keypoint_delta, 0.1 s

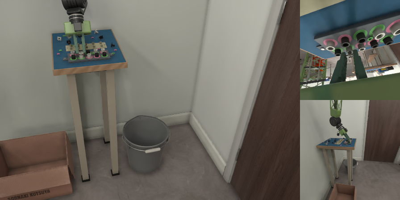R -282 573 1133, 16 81 -56, 96 0 28, 19. Camera 1401, 2 58 81, 100 -4 0

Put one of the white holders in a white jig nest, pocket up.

R500506500504500501496500499
